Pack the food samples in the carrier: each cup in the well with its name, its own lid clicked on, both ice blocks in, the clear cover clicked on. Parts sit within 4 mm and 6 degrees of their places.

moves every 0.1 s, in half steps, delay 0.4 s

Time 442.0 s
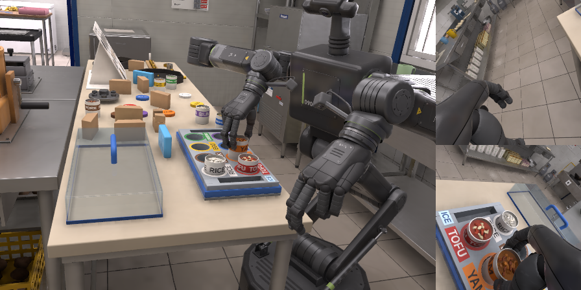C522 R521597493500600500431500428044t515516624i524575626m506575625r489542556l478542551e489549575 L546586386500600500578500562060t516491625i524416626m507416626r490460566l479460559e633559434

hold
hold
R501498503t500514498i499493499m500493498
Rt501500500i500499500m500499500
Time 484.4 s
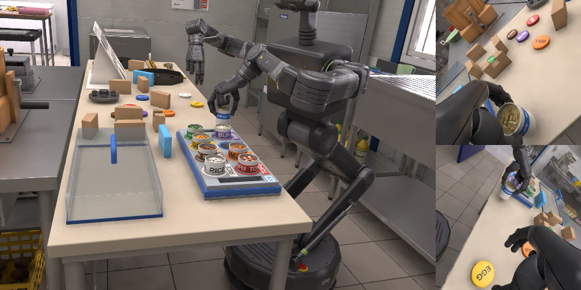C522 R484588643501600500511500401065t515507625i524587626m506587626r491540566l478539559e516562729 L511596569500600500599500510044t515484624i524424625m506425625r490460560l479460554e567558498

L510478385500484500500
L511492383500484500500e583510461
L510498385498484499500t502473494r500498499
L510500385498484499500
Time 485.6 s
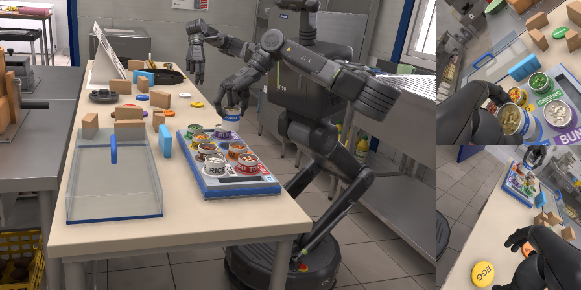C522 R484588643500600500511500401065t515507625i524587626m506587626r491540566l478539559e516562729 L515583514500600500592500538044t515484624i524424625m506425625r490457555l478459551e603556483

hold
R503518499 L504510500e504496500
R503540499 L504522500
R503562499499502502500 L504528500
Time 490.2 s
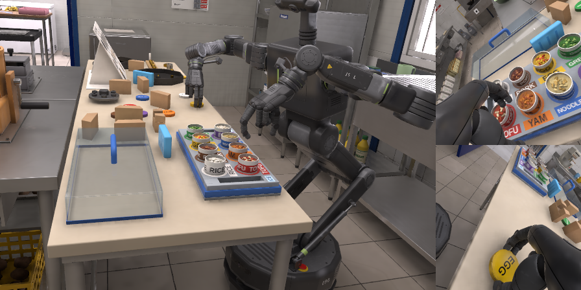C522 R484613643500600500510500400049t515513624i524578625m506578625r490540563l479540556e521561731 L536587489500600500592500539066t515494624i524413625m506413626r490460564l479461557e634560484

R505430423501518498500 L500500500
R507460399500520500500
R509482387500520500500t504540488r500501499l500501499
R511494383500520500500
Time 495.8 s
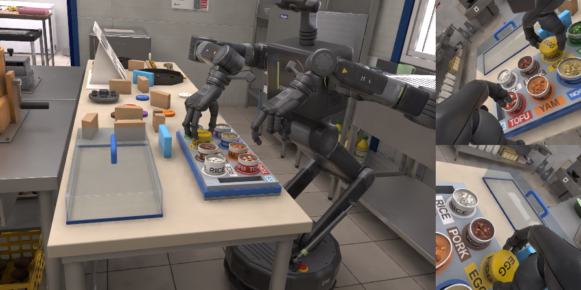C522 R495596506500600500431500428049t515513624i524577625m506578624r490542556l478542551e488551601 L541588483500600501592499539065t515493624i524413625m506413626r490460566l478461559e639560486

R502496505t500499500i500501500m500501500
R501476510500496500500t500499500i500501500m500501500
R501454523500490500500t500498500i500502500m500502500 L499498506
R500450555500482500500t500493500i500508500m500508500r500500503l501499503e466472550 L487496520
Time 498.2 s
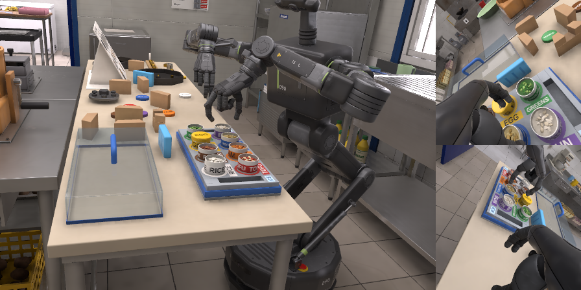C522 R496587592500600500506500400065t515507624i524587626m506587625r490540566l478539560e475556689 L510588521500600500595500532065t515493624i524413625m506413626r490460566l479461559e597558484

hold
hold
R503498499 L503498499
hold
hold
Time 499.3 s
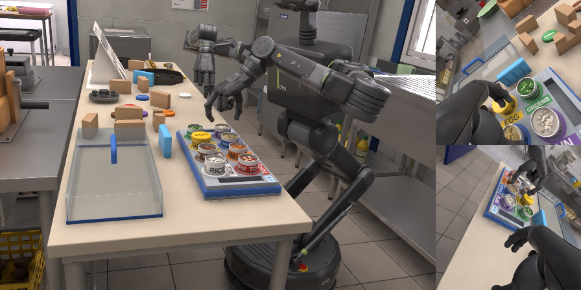C522 R496588592500600500507500400065t515507625i524587626m506587625r490540566l478539560e476556690 L510588521500600500595500532065t515493624i524413625m506413626r490460566l479461559e597558484

B498445450
B498442447
B498442447
B498445449
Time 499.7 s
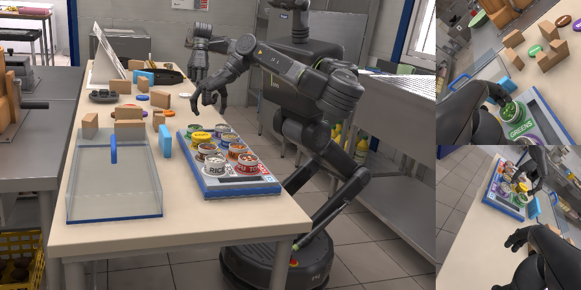C522 R487588610500600501498501400065t515507624i524587626m506587625r490540566l478539560e475556706 L496588538500600501597500524065t515493624i524413625m506413626r490460566l478461559e582558493

B498450454
B498459462
B499471473
B500484485
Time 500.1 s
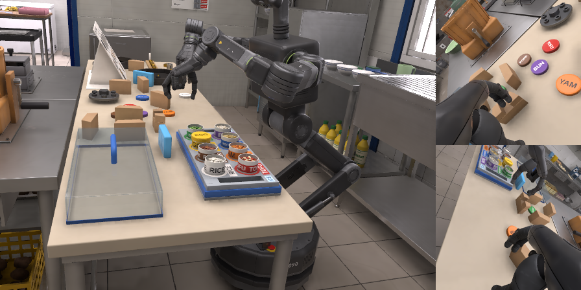C522 R473588650500600500482500402065t515507624i524587626m506587625r490540566l478539560e477556745 L470588577500600500600500508065t515493624i524413625m506413626r490460566l479461559e550558517

hold
hold
hold
hold
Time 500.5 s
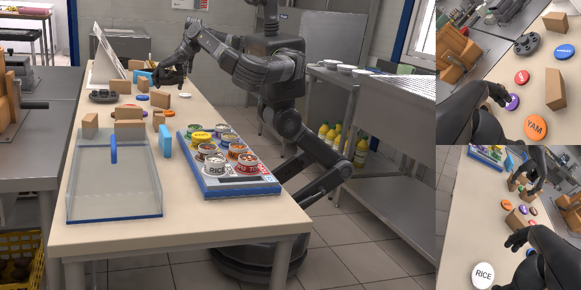C522 R469588677500600500472500404065t515507624i524587626m506587625r490540566l478539560e483556773 L458587605500600500600500498065t515493624i524413625m506413626r490460566l479461559e529558539

R501498507
hold
hold
hold
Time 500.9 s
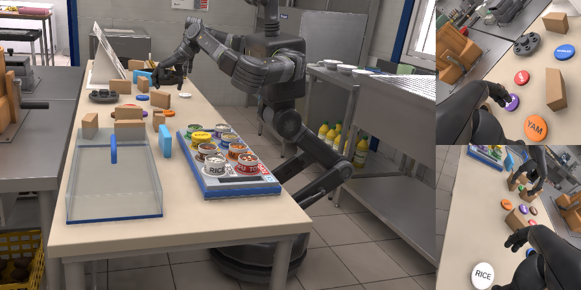C522 R469587675500600500472500404065t515507624i524587626m506587625r490540566l478539560e483556774 L458588603500600501600500498065t515493624i524413625m506413626r490460566l479461559e527558540

L503518499
L503540499
L503562499
L503572499
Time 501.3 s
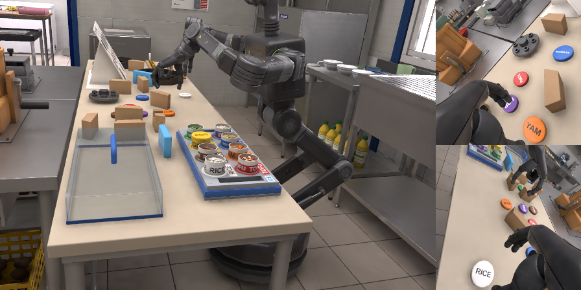C522 R468587676500600500472500404065t515507624i524587626m506587625r490540566l478539560e483556775 L458588604500600500600500498065t515493624i524413625m506413626r490460566l479461559e527558540

L502576501
L502568501
L503556499
L503538499e504514500
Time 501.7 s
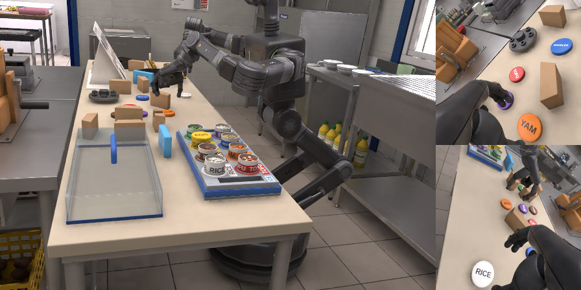C522 R468587676500600500472500404065t515507624i524587626m506587625r490540566l478539560e483556775 L458597604500600500600500498065t515493624i524413625m506413626r490460566l479461559e528562540

L503520499
hold
hold
hold
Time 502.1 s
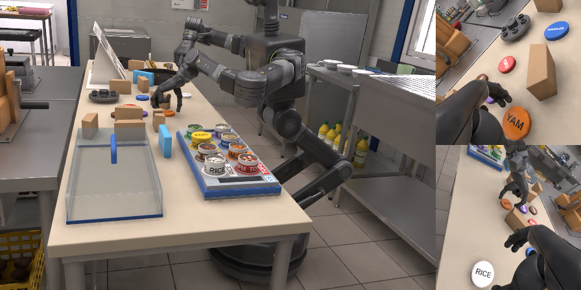C522 R468587676500600500472500404065t515507624i524587626m506587625r490540566l478539560e483556775 L458611604500600500600500498065t515493624i524413625m506413626r490460566l479461559e529569539

R502500501500516500500 L500498500t500495500i500505500m500505500
R502500501499528502500 L500500500
R502498501499522502500 Lt500495500i500505500m500505500
Lt500496500i500505500m500505500
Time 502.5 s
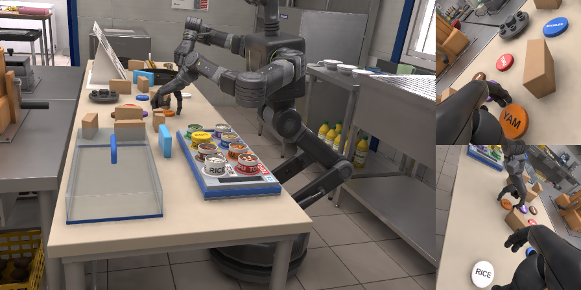C522 R468587676500600500472500404065t515507624i524587626m506587625r490540566l478539560e483556775 L458613604500600500600500498065t515493624i524413625m506413626r490460566l479461559e530570539

Lt500496500i500505500m500505500
Lt500501500i500501500m500501500
Lt500485498i500506499m500506498r500500499l500500499
Lt502470494i499513498m500513496r500500497l501500497
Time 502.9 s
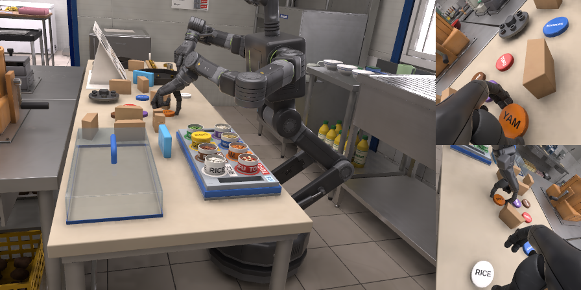C522 R468588676500600500459500409065t515507624i524587626m506587625r490540566l478539560e484556775 L458613604500600500600500498055t515489624i524418625m506418626r490460566l479461559e530570539

Lt503459488i498519496m499519494
Lt503461489r500500497
Lt503460488i498522496m499521494r500500497l501500498
L503494499l500500498
L503472499r500500497l500500498
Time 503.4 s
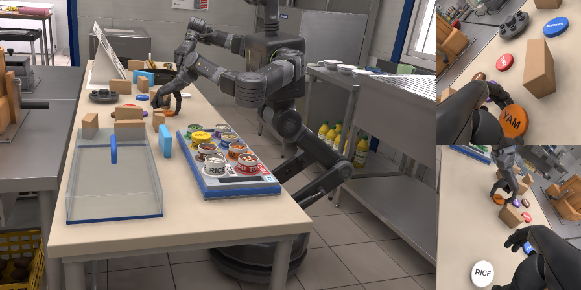C522 R468588676500600500459500409065t515507624i524587626m506587625r490540566l478539560e484556775 L458613604500600500600500498051t515487624i524421625m506421625r490460565l479461558e530570539

L503446499r500500497l500500498
L503420499
L506406494t504459488m501520494r500499498l500499498
L519408469500498500500e522452485
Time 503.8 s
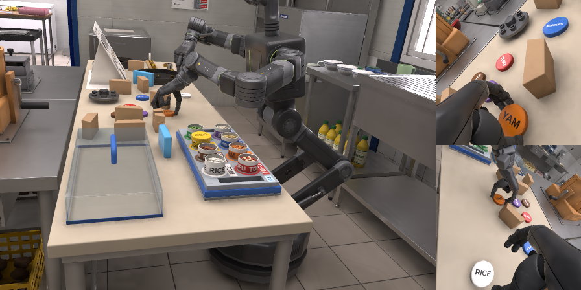C522 R468588676500600500459500409065t515507624i524587626m506587625r490540566l478539560e484556775 L458613604500600500600500498049t515486624i524421625m505421625r490460561l479461555e530570539

L534424441498494499500
L548450419500492500500r499499499l500499499
L554474409500494500500
L557492403500494500500
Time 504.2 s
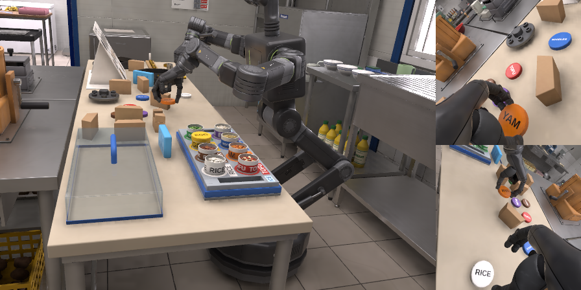C522 R468588676500600500459500409065t515507624i524587626m506587625r490540566l478539560e484556775 L458598604500600500600500498049t515486624i524422625m505422625r491460558l479460553e529564539

L556498405500494500500r500499499l500499499
L556498405500492500500
L556498405498492499500
L557498403499492497500
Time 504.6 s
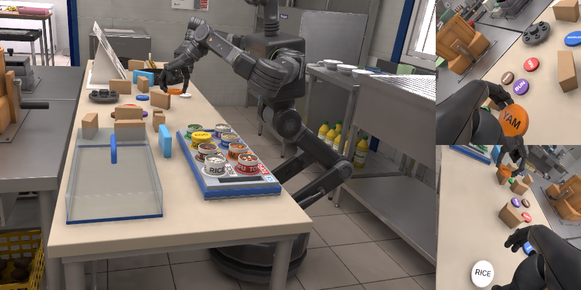C522 R468588676500600500459500409065t515507624i524587626m506587625r490540566l478539560e484556775 L467587589500600500600500502049t515486624i525422625m506421625r490459557l478459552e543559532

L557498403501492498500
L557498403500492500500
L557498403498494499500
L556498405498494499500
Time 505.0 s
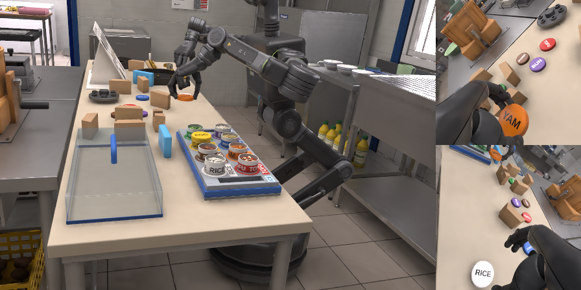C522 R468588676500600500459500409065t515507624i524587626m506587625r490540566l478539560e484556775 L478587568500600500600500508049t515486624i525422625m506421625r490458556l478458551e566560527

L556498405500492500500
L555498407500492500500t505459487i496521495r500499500
L554496404498492499500e558500518
L554498404498492499500e545502518
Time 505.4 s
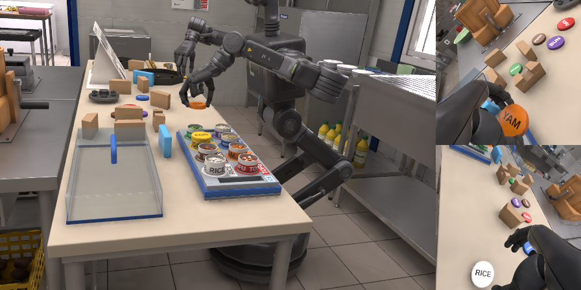C522 R468588676500600500459500409065t515507624i524587626m506587625r490540566l478539560e484556775 L490587548500600500599500513049t515486624i525422625m506421625r490458556l478458551e587559528

L554498404500492500500e539502517
L555498407500494500500e531500514
L555498407498494499500e526502512
L552500412498492499500
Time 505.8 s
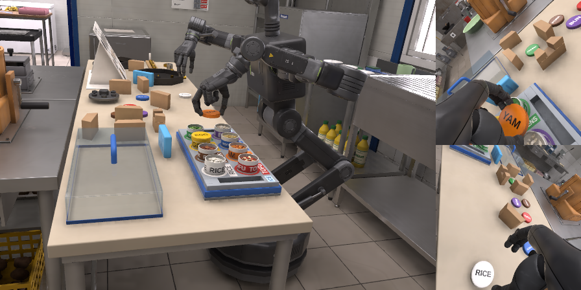C522 R469587676500600500459500409065t515507624i524587626m506587625r490540566l478539560e484556775 L502587528501600500598500518049t516486624i523422625m506422625r490457556l478458551e601558533

L549500418
L535506439500494500500
R499500502 L521508461
L510506482
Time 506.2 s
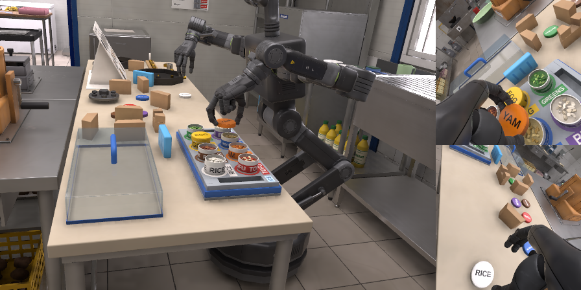C522 R469587676500600500459500409065t515507624i524587626m506587625r490540566l478539560e484556775 L513587508501600500597500523049t517486624i523421625m506422625r490457556l478458551e608558536

hold
L501498503
Lt502459488m500520495
hold
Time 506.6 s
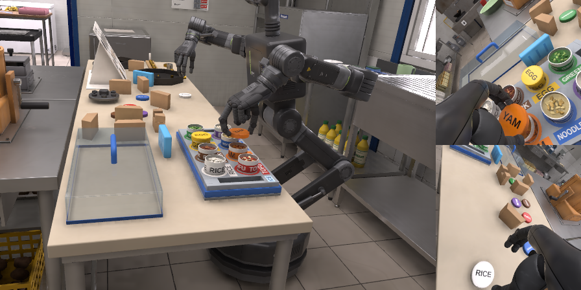C522 R469588676500600500459500409065t515507624i524587626m506587625r490540566l478539560e484556775 L521589494500600500596500527049t517486624i523421625m506422625r490457556l478458551e609558536

hold
hold
R498500504 L496496503
hold
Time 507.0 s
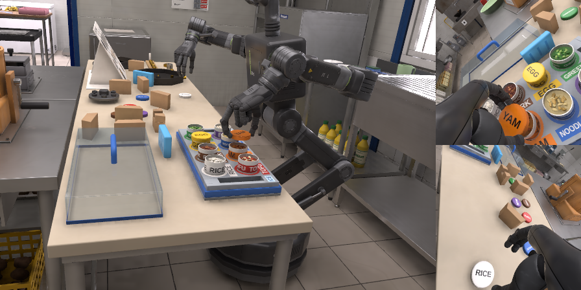C522 R469588676500600500459500409065t515507624i524587626m506587625r490540566l478539560e484556775 L521589493500600500596500527049t516486624i523421625m506422625r490457556l478458551e610558536

L498498504
hold
hold
hold
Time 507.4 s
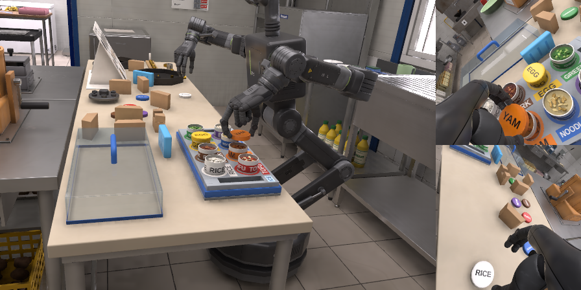C522 R468588676500600500459500409065t515507625i524587626m506587625r490540566l478539560e484556775 L521589493500600500596500527049t516486624i523421625m506422626r490457556l478458551e609558536

R501518503 L500512504
R501540503 L501528507
R501564503501500498500 L502536505
R499574502 L501534503
R499576502 L499530502
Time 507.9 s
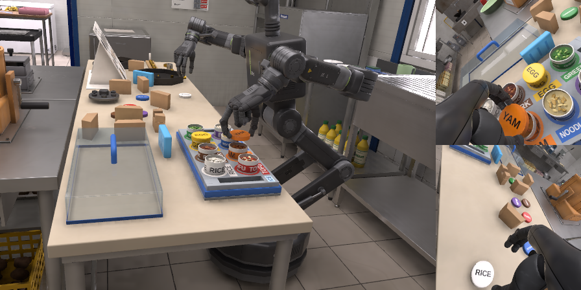C522 R468588676500600500459500409065t515507624i524587626m506587625r490540566l478539560e484556775 L521589493500600500596500527049t516486624i523421625m506422626r490457556l478458551e609558536

R499570502 L499524502
R501554503 L501518503
R500540500 L501520503
R498522499 L499520502
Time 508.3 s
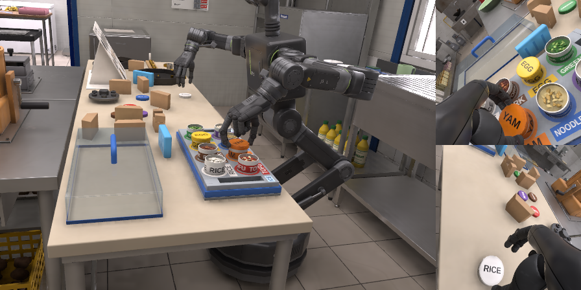C522 R468602676501600500459501409065t515507624i524587626m506587625r490540566l478539560e484561776 L521597494500600500596500527049t516486624i523421625m506421626r490457556l478458551e611557537

L499516502
L499500502i499520496m500520493
L499484502
L499484502
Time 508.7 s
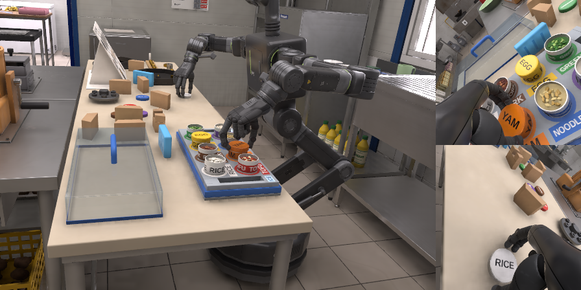C522 R469612676500600500459500409065t515507624i524587626m506587625r490540566l478539560e485565777 L521598494499600499596501527049t515486624i523422625m506422625r490457556l478458551e611557537

L501486503
hold
hold
hold
